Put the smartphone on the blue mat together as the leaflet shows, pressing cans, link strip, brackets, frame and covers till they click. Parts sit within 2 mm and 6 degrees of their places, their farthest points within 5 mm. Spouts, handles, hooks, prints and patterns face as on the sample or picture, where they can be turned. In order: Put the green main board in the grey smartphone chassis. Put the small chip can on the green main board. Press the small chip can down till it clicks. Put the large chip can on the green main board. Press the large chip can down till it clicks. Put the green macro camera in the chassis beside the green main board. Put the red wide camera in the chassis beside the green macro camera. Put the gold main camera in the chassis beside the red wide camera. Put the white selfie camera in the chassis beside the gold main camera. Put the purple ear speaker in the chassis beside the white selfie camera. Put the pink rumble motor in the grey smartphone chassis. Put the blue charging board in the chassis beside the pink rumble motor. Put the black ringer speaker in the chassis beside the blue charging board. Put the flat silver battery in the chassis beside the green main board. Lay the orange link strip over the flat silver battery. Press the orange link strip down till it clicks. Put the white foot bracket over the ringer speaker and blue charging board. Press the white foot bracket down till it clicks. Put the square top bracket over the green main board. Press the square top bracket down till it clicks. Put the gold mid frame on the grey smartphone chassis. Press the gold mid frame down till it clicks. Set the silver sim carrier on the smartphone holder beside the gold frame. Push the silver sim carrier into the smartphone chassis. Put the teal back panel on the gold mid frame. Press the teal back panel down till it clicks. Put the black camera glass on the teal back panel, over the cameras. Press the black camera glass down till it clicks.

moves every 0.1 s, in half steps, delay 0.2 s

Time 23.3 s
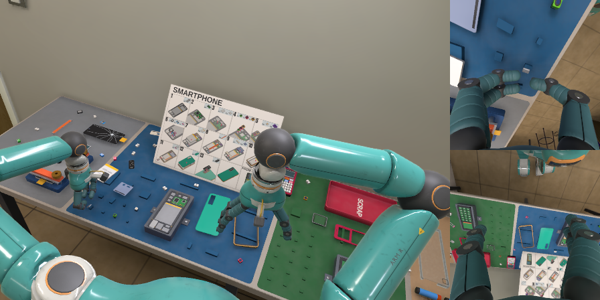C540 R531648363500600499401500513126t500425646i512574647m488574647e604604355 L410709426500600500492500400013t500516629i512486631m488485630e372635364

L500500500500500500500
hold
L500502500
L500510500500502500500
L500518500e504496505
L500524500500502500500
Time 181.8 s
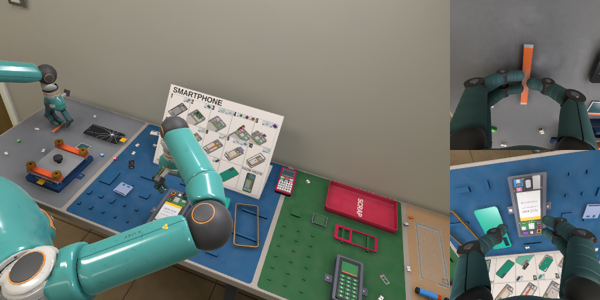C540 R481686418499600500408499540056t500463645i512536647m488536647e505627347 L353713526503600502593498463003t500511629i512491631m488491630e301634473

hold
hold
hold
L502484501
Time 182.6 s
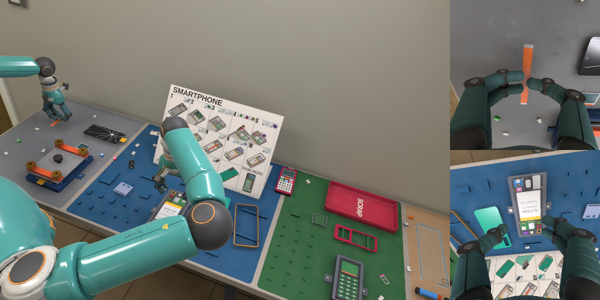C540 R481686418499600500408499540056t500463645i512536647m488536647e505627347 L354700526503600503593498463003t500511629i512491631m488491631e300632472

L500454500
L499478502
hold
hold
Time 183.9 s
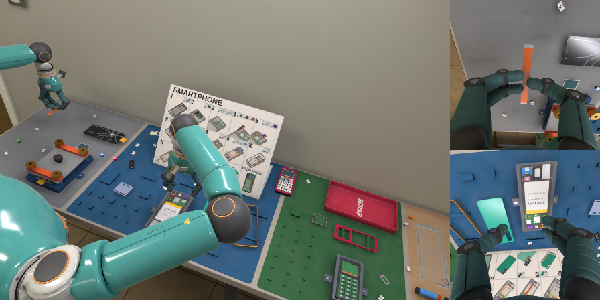C540 R491686424499600500406499533056t500463645i512536647m488536647e518627354 L356692522503600503595498470003t500511629i512491631m488491631e305631465

B523467527
B523467526
L500500500 B522469525
B519473523
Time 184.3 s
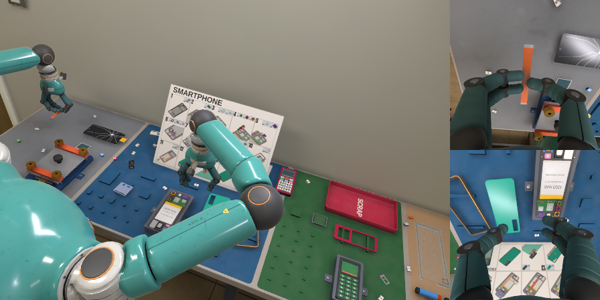C540 R501686430499600500403499526056t500463645i512536647m488536647e535627363 L360692519503600503597498477003t500511629i512491631m488491631e314631456

B516477519
B513482514
B508488510
B504494505
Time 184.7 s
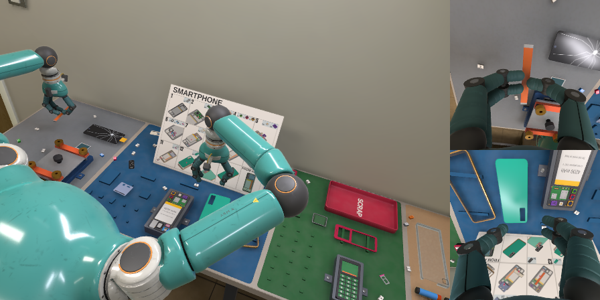C540 R510686436499600500402499520056t500463645i512536647m488536647e547627371 L363692516503600503599498483003t500511629i512491631m488491631e320631451

hold
hold
hold
hold
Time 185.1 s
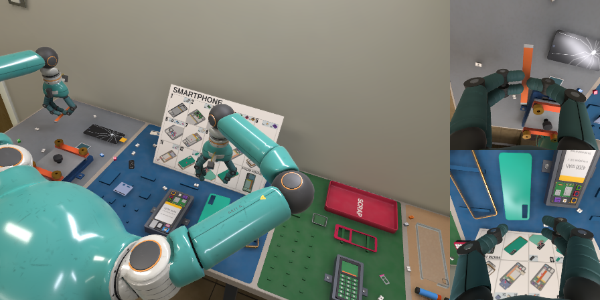C540 R510686437499600500402499519056t500463645i512536647m488536647e549627373 L363692515503600503599498484003t500511629i512491631m488491631e321631450

R513500494500504500500 L513500489500510500500
R524500486500508500500 L526500478500522500500
R545500473500514500500 L546500460500538500500
R565500463500520500500 L564500445500552500500
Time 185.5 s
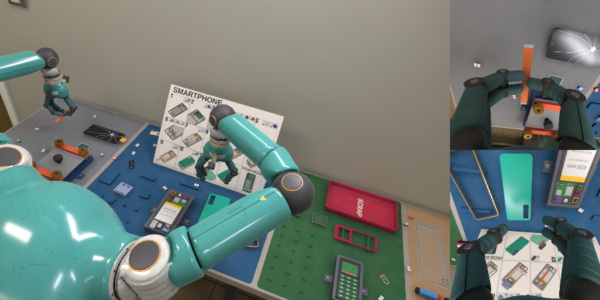C540 R513686435499600500403499522056t500463645i512536647m488536647e550627370 L366692513503600503597498476003t500511629i512491631m488491631e321631450

R575500458500524500500 L574500436500558500500
R580500456500526500500e519498430 L577500434497562501500
R580500456500526500500 L577500434497562501500
R579500455500526500500 L577500434498564499500
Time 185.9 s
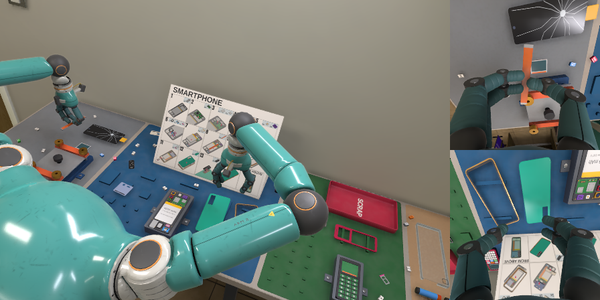C540 R528686426499600500408499539056t500463645i512536647m488536647e555628356 L381692500503600502578499437003t500511629i512491631m488491631e322631451

R578500457500526500500 L577500434498564499500
R570500462500524500500 L577500434497562501500
R551500472498518499500 L579500435499562502500
R532500481498510499500 L578502436500562500500e548496537
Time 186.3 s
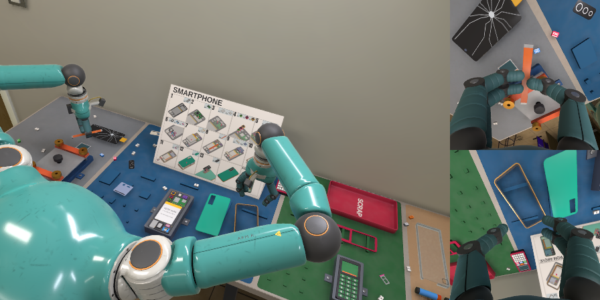C540 R545686417499600501417498556056t500463645i512536647m488536647e557629343 L398692485503600500539499408003t500511629i512491631m488491631e327631456

R517500491 L576502435498562499500e554496538
L577500434498562499500e565496540
L578500432497562501500
L577500434498562499500
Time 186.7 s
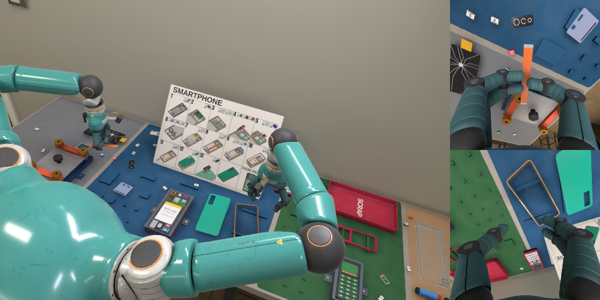C540 R550686414499600500420499560056t500463645i512536647m488536647e558629340 L416692470502600500492500400003t500511629i512491631m488491631e340631465

L577500434500562500500
L577500434500560500500
L579500435498562499500
L579500435499562497500e601498517
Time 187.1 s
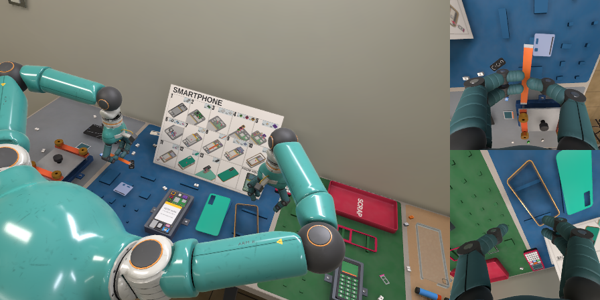C540 R549686414499600500420499560056t500463645i512536647m488536647e558629340 L433692455501600499447500415003t500511629i512491631m488491631e360631474

L577500434499562497500e606498508
L577500434500562500500e606502503
L577500434500562500500e610502494
L577500434501562498500
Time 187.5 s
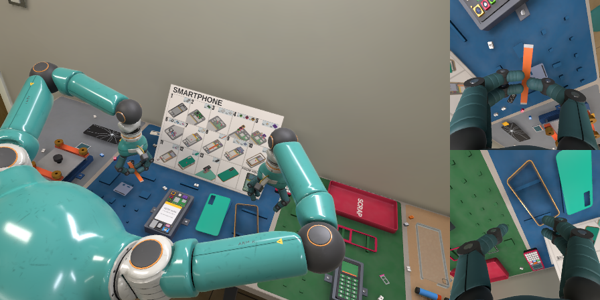C540 R549686414499600500420499560056t500463645i512536647m488536647e558629340 L450692441500600499414500449003t500511629i512491631m488491631e384632476

L578500432499562497500
R500502500500502500500 L577502434498562499500
R500500500 L576506435500564500500
L571514437501564498500
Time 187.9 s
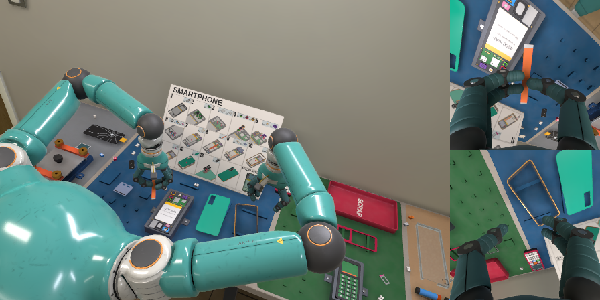C540 R549686414499600500420499560056t500463645i512536647m488536647e558629340 L469692424500600499400500501003t500511629i512491631m488491631e407633472

L555540449501548498500
L538564466501528498500e547534479
L518562485e525528489
L505542496498502499500
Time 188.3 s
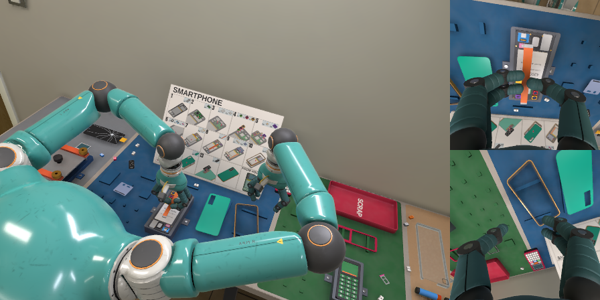C540 R549686414499600500420499560056t500463645i512536647m488536647e558629340 L480701415500600500405500531003t500511629i512491631m488491631e424639465

L500520500
hold
hold
hold
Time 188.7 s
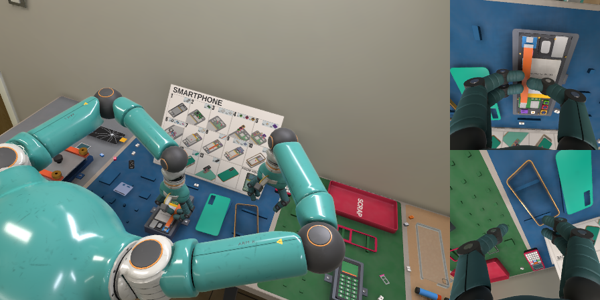C540 R549686414499600500420499560056t500463645i512536647m488536647e558629340 L481706414500600499405501532003t500511629i512491631m488491631e425642465

L497502501
L496504502501500498500
L499506502
L500506500
L500504500
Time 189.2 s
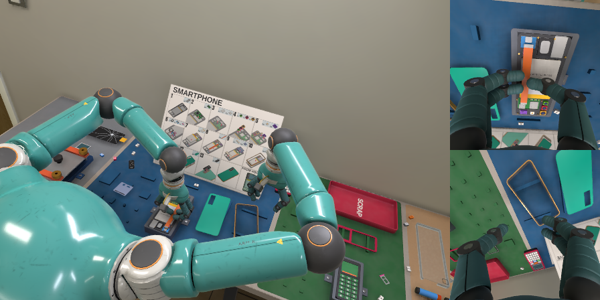C540 R549686414499600500420499560056t500463645i512536647m488536647e558629340 L480707414501600500405501532003t500511629i512491631m488491631e424642465

L500502500
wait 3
Lt500499499i500501499m500501499
Lt500502500i500497500m500497500
Lt500504500i500495500m500495500
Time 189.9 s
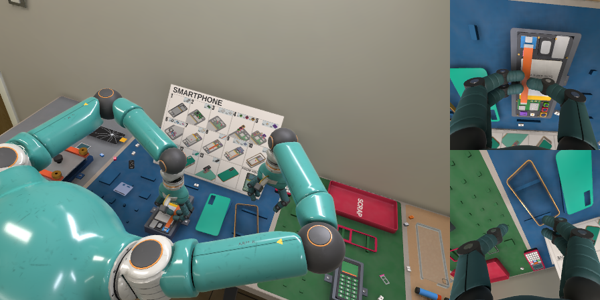C540 R549686414499600500420499560056t500463645i512536647m488536647e558629340 L480708414501600500405501532003t500511629i512491631m488491630e424643465

Lt500505500i500494500m500495500
Lt500505500i500496500
Lt500502500
hold
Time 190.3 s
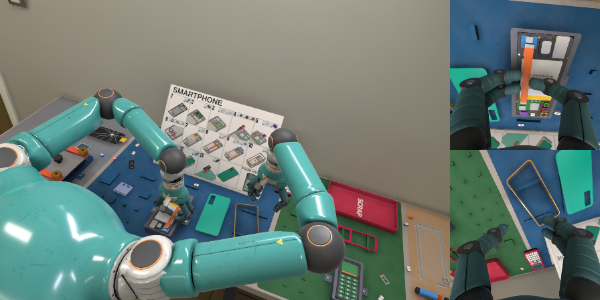C540 R549686414499600500420499560056t500463645i512536647m488536647e558629340 L480708414501600500405501532012t500516629i512486630m488486630e424643465

Lt500499500
L500496500
L500492500
L500486500
L500484500
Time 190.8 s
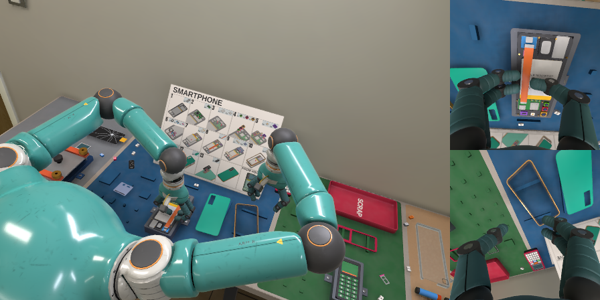C540 R549686414499600500420499560056t500463645i512536647m488536647e558629340 L480707414501600500405501532013t500515629i512485631m488486630e424642465

hold
L500498500
hold
hold
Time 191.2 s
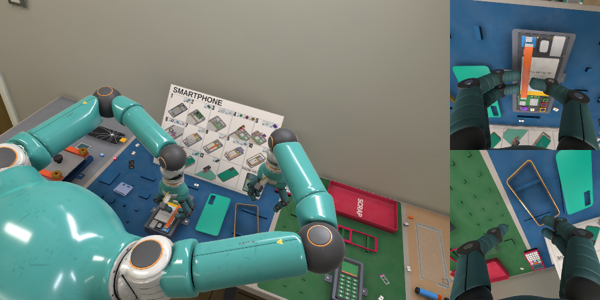C540 R549686414499600500420499560056t500463645i512536647m488536647e558629340 L480705414501600500405501532013t500515629i512485631m488486630e424641465

L494500503501500505500
L488500505504502514500
L485506505506504517500
L485512505507504516500
L491514504504502509500
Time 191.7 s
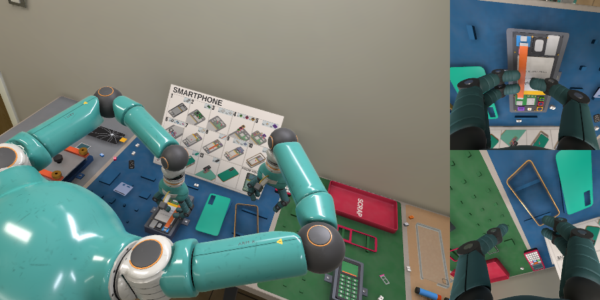C540 R549686414499600500420499560056t500463645i512536647m488536647e558629340 L477706415491600503406491534013t500515629i512485631m488486630e426641464

L496516502
L497518501
L498520499
L497524501i500499502m500499502
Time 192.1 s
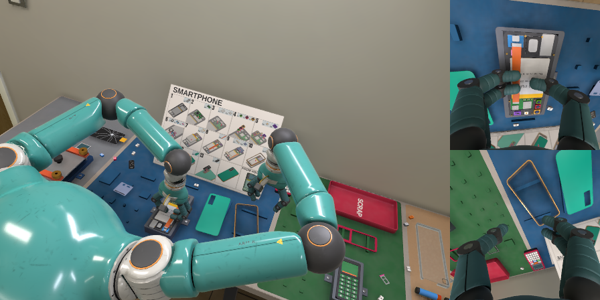C540 R549686414499600500420499560056t500463645i512536647m488536647e558629340 L477708416490599504407489534012t500515629i512487629m488487629e427642463

L496526500501500503500m500498503
L495526501i500497505m500497505
Li500496506m500496506
Lt500500501i500495506m500494506
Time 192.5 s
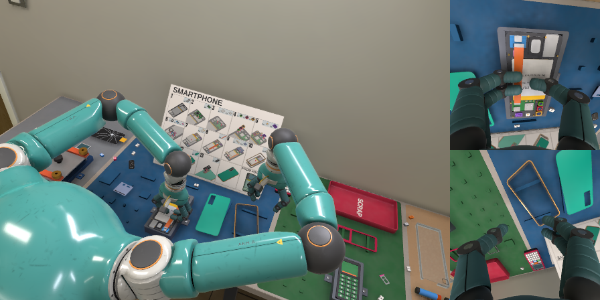C540 R549686414499600500420499560056t500463645i512536647m488536647e558629340 L477709416490599504406489534009t500515629i512489627m488489627e427643463

Li500494507m500493507
L492524502t500501502i500493508
L492516502i500492508m500492508
L492504502i500491508m500491508
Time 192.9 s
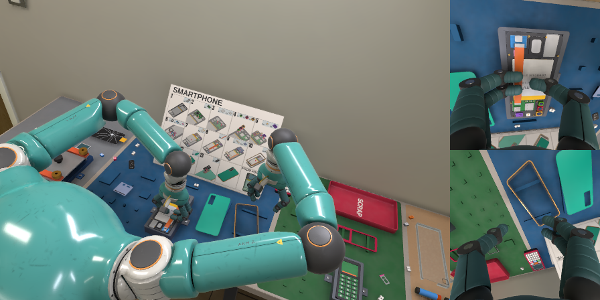C540 R549686414499600500420499560056t500463645i512536647m488536647e558629340 L477708416490599504406490534009t500515629i512489627m488489627e427643463

L495488501i500491508m500491507
L497474501t500500499
L500468500m500496502
L500470500i500503497m500503497
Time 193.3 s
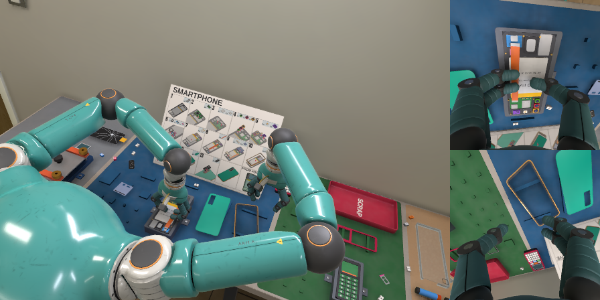C540 R549686415499600500420499560056t500463645i512536647m488536647e558629340 L476705416489599504407488534018t500516630i512481636m488481635e427641463

L500482500i500505495m500505496
Li500505495m500505496
hold
hold
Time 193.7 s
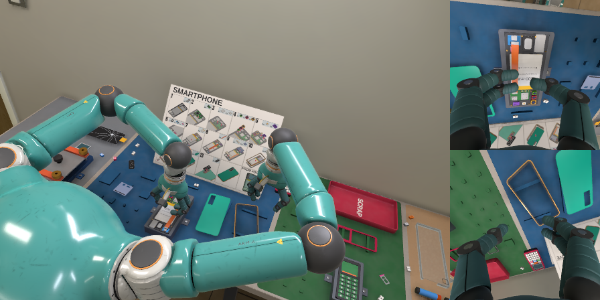C540 R549686414499600500420499560056t500463645i512536647m488536647e558629340 L476701416489599504407488534014t500516629i512484631m488485631e427638463

L494500515500504500500t500506500i500495499m500495499e490494506
L488502532498510499500i500495500m500494500e474496517
L478502559498520499500
L469502582498528499500
L465498593497532498500i500499500
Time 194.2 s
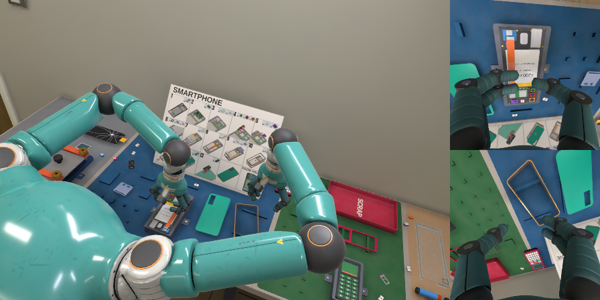C540 R549686414499600500420499560056t500463645i512536647m488536647e558629340 L474701423489599504410489541024t500521629i512481631m488480631e421638467

L464500595497534498500
L464500595498534499500
L464502595498534499500
L463502596498534499500
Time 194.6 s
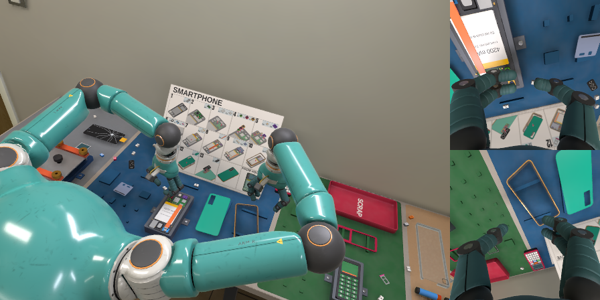C540 R549686414499600500420499560056t500463645i512536647m488536647e558629340 L467701441492600504421491560025t500522629i512480631m488480631e403640475

L463500596498534499500e428496514
L463500596498534499500e435496509
L464500595498534499500
L462502594497534501500
